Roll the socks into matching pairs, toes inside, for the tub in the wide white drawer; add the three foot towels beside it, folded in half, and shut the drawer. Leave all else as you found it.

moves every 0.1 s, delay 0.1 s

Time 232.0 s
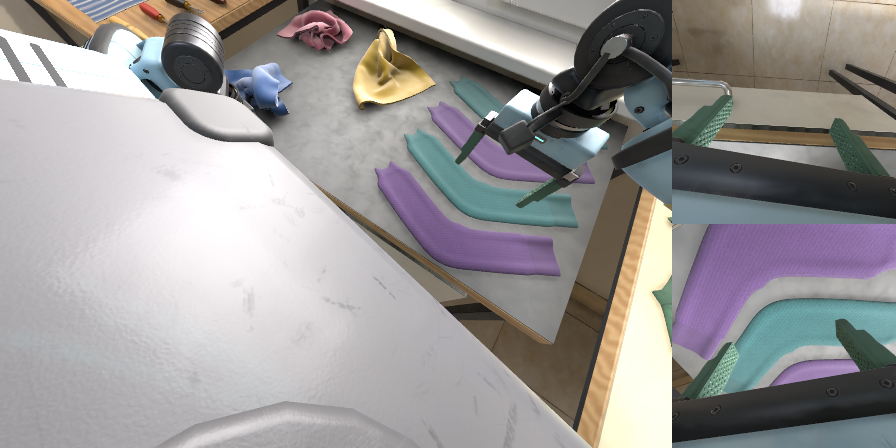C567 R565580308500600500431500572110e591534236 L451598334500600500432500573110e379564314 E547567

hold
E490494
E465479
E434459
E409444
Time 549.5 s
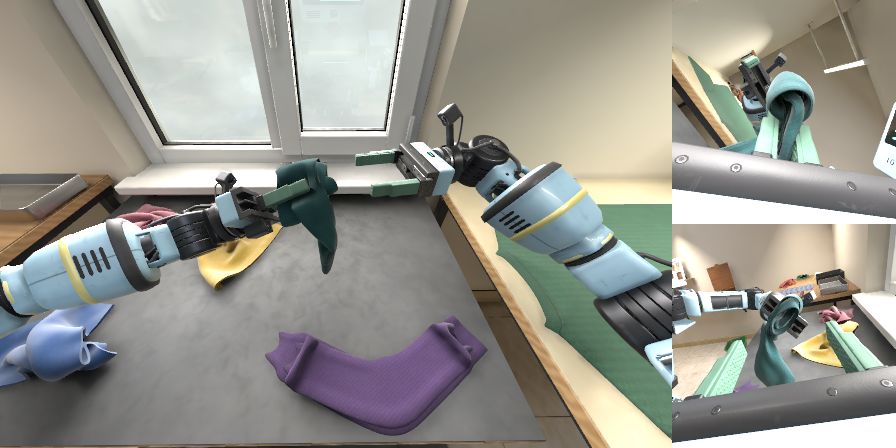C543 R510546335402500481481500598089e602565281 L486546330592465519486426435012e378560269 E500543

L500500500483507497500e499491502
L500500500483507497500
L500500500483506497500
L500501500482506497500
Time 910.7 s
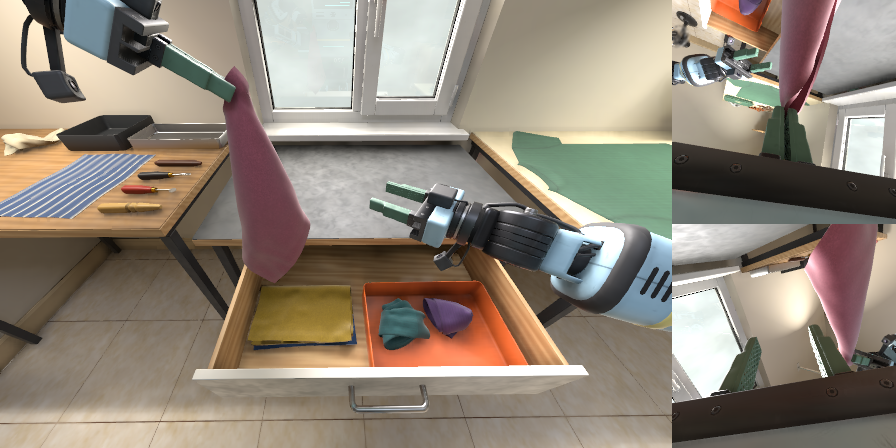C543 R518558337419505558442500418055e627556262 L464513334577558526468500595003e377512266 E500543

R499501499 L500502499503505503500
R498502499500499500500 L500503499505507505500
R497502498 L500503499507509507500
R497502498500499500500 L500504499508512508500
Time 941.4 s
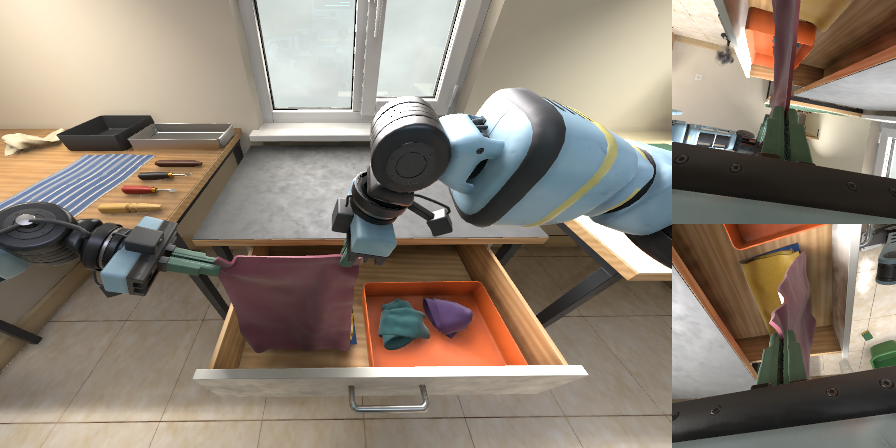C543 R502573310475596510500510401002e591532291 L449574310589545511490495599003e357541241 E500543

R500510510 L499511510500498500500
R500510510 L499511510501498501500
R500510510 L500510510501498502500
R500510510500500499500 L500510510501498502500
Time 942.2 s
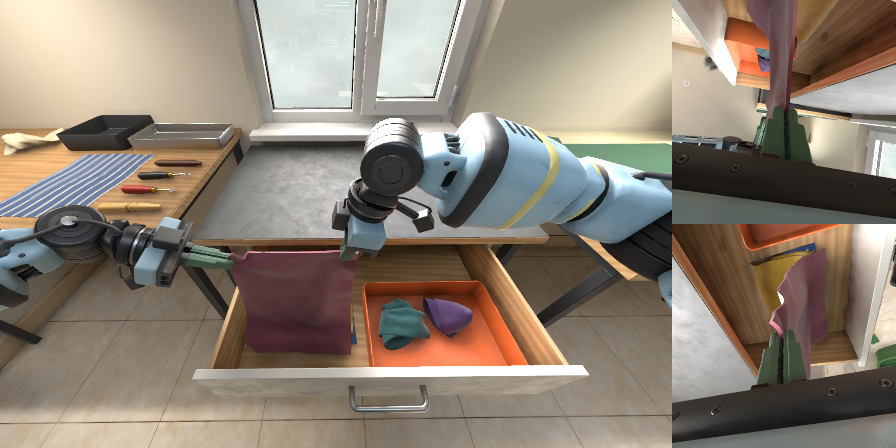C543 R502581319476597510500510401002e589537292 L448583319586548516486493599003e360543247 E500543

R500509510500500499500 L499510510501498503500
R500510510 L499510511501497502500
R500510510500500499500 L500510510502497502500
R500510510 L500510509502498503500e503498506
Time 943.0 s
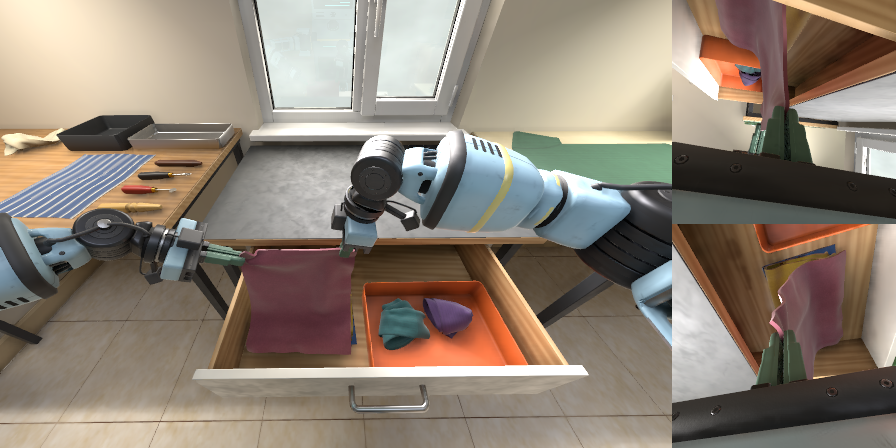C543 R502590328479597510500510401002e585541293 L448592328581554522482488598003e363544254 E500543

R500508508 L500507508501498502500
R500506506 L499507506501498502500
R500505504 L499505504
hold
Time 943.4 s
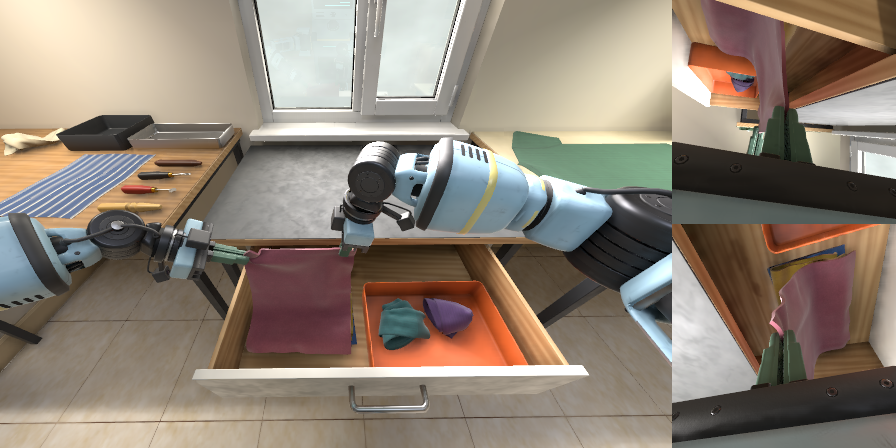C543 R502593331480597510500510401002e583543293 L448595332579556525479486597003e364544256 E500543

L500500501
hold
R501500500
hold
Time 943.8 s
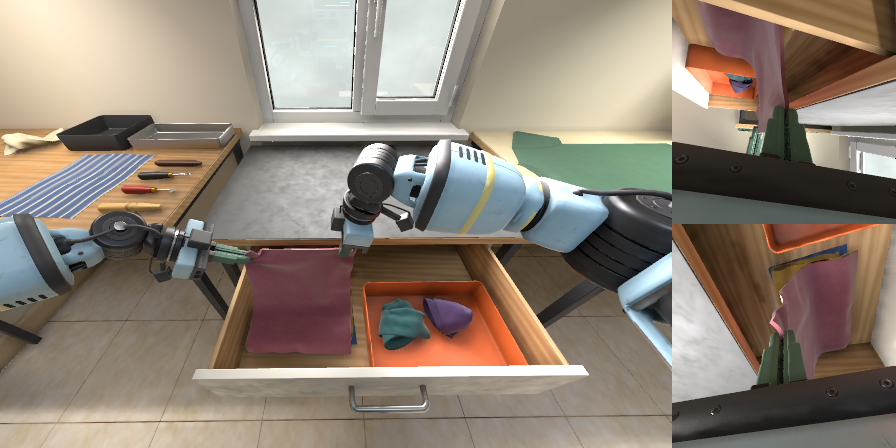C543 R502594332480597510500510401002e583543293 L448596332579556525479486597003e365545256 E500543

hold
R500500500
hold
R500500501 L500501500
R500503502 L500503502501500502500
R500507504499500499500 L500507504502500503500
R500510507 L500510507502500505500
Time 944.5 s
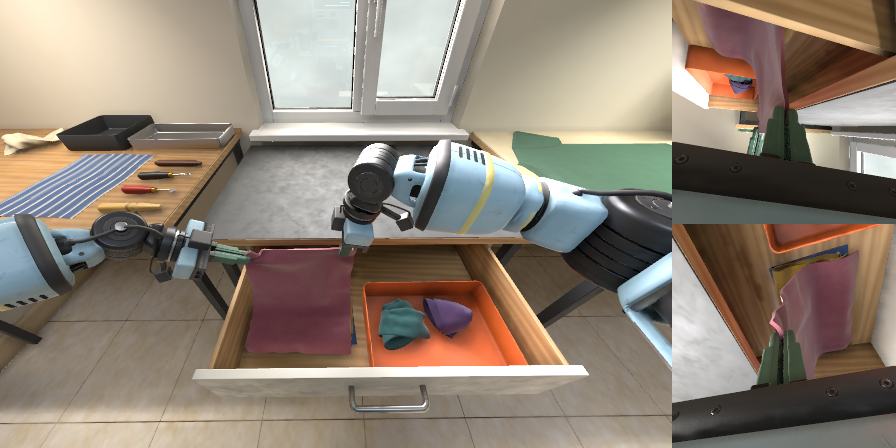C543 R502595333480597510500510401002e582544293 L448597333578557526480484597003e365545257 E500543

R499512509500499499500 L500513508502499506500
R500514509500500498500e493502501 L500514509503499507500
R500515509500500498500 L500516509504500508500
R499514508 L500515508504500508500
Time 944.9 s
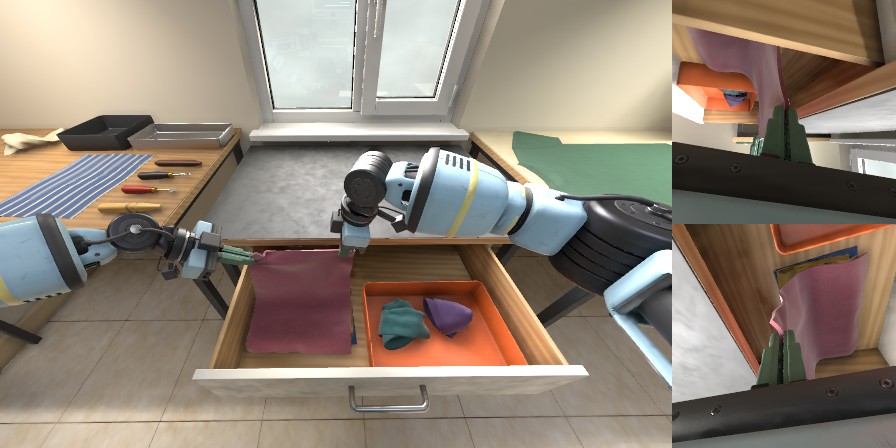C543 R502601337482598509500510400002e579546294 L449603336572563528481479596003e368544261 E500543

R500515507500500499500 L500514507504499508500
R500513506 L499513506503499508500
R500511504500500499500 L499512504503500508500
R500510503500500498500 L499510504504500508500
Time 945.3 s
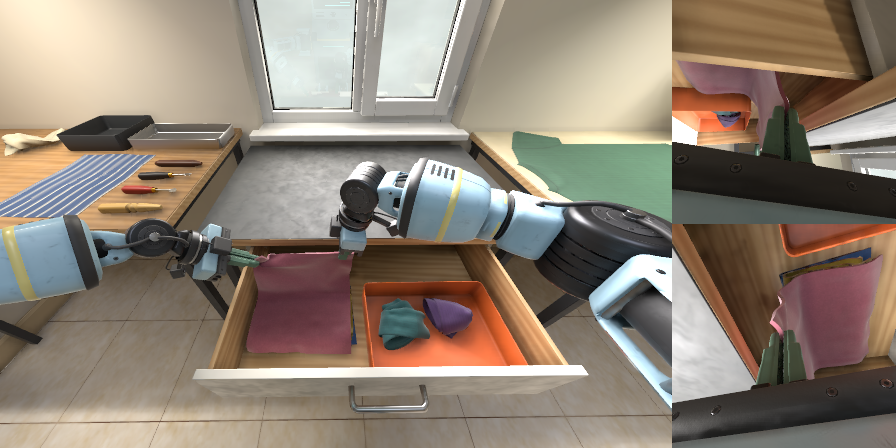C543 R502607340484598510500510400002e576549294 L449609339564570531483473595003e371542265 E500543

R500509502 L500509502504500508500
R501507501500500499500 L499507501503503508500
R501506499500500499500 L499506499503506508500
R500505497 L499505497503508508500
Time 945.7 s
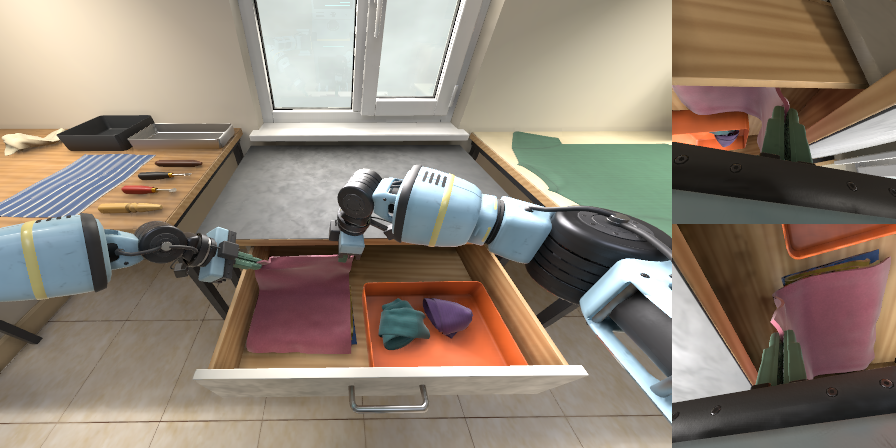C543 R502611340486598510500510400002e575550294 L449612340557575533490466594003e373540268 E500543

R500504496501500499500 L500504495502510508500
R500503495501500498500 L500503494502510509500
R500503493 L500503493502510509500
R500503492 L499503492502510508500e504493504
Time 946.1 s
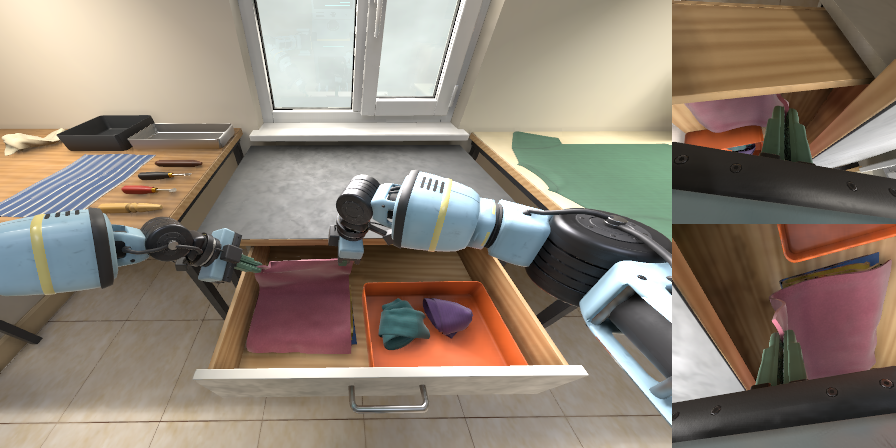C543 R502612339487599511500511401002e575551294 L449614338552580529505463593003e375538270 E500543

R501503491500500499500 L499504491502510508500e504493504
R501503491 L499503491502511508500e504494504
R501503491500500498500 L499503491502511508500
R500504490 L500502492502510508500
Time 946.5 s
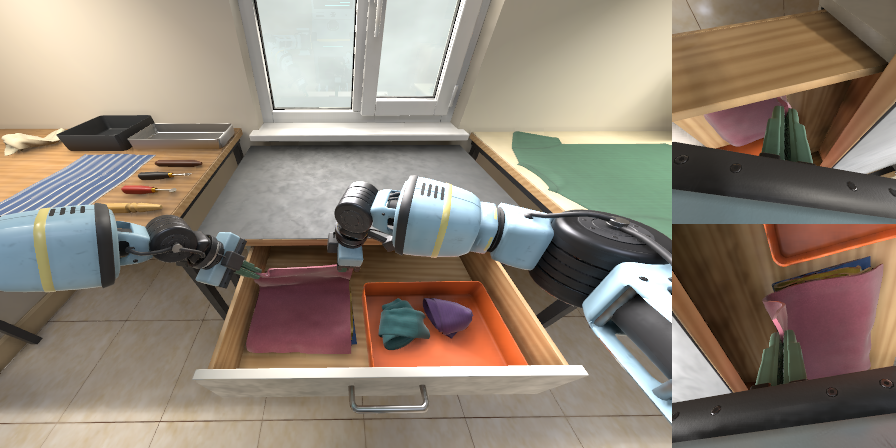C543 R502614335488599511500511401002e577551294 L449616334546586524524462589003e376536271 E500543

R500504490500500499500e502498500 L499504491502510509500
R500504491500500499500 L499504492502510509500
R500504492 L500504493501510508500
R500506492 L500505493500511507500
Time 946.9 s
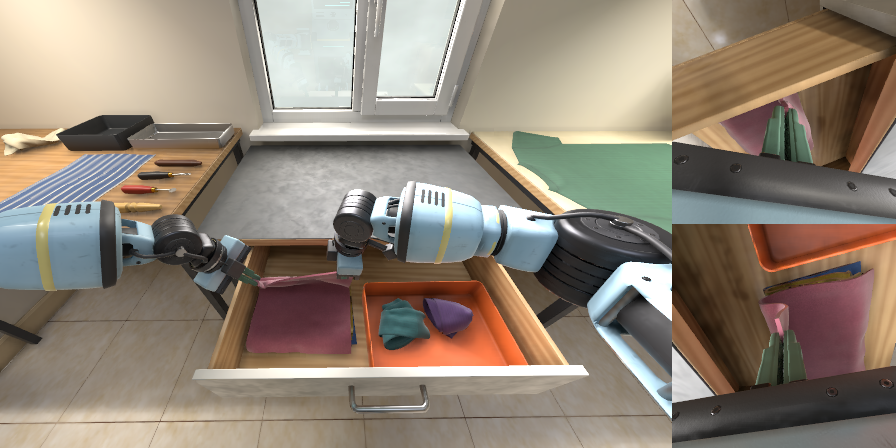C543 R502615331490599512500512401002e578551294 L449617330538590521542463583003e378533273 E500543

R500507493 L500505493500512507500
R500507492501500500500 L500506493500511507500
R500508492 L499506493500511507500
R501509493 L499506493499511507500
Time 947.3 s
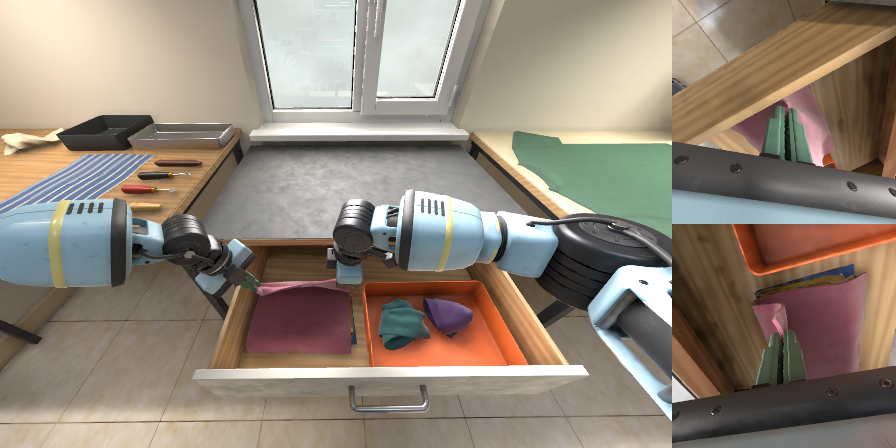C543 R502618327490599512500512401002e579552293 L449619327531594515559468574003e380532275 E500543

R501509493 L500506494499512507500
R501510492501500499500 L500507494500512506500
R500510492 L500507494500511506500
R500510492 L500507493499511507500e506507505
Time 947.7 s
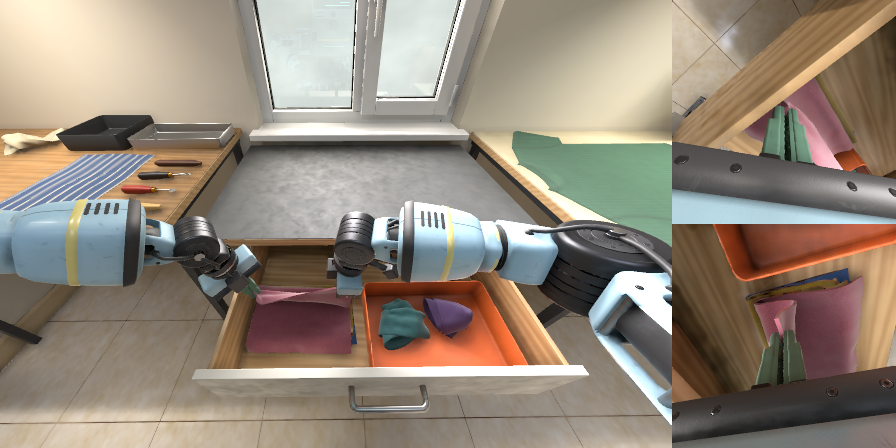C543 R502623323491599514500514401002e579555292 L449623324523597510575476561003e384532278 E500543

R500510492500499500500 L499507494499511507500
R500510492 L499508494500511507500
R501510491501500500500 L499507493500512507500
R502509491 L499507492500512507500
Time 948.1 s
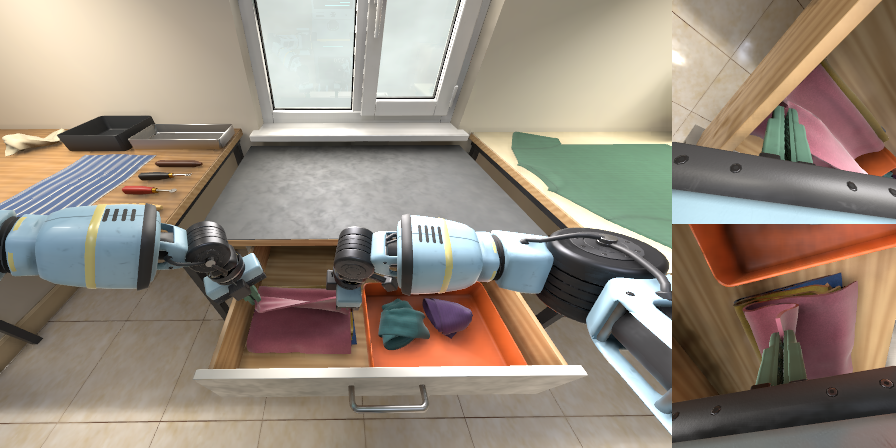C543 R502628320490599514501514401002e580558292 L449627321514599506587485548003e387535280 E500543

R501509491 L499507492499512506500
R501509491 L499507491499512505500
R501509490 L499507491499512504500
R501509489 L499508490499513504500e502507502
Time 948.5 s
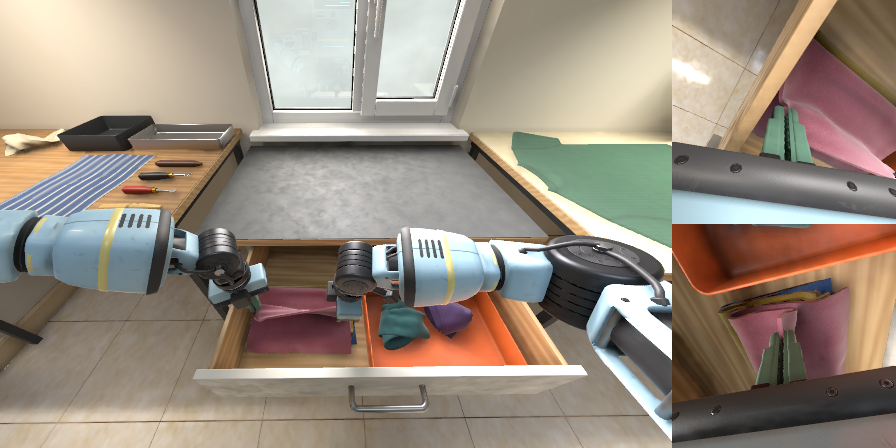C543 R502631316490598515501515401002e581560291 L449629318508600504594491534003e389535282 E500543

R502509489e501503500 L499509489498513505500e501511501
R502509490 L498508490498512505500
R502507492 L498506491499510504500
R503506493 L498506492499508503500
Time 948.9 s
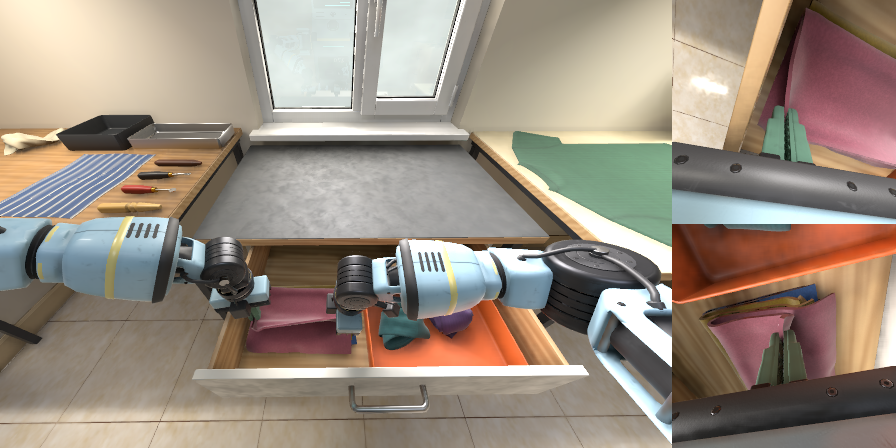C543 R501635311490598515501515401002e581562290 L449632313502600501599498514003e390538283 E500543

R503504495 L498504495499506503500
L497502497
hold
hold
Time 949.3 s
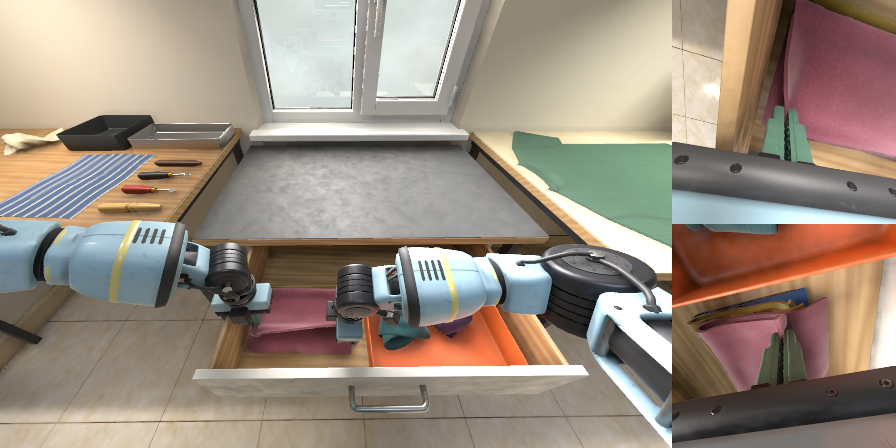C543 R501636309490598515501515401002e581563290 L449634312500600500600500507003e391539283 E500543

hold
R503500500499500499500 L498501499
R503500498498500499500 L498501497
R502501495497501498500 L498502495
R502501493495501498500 L498502494
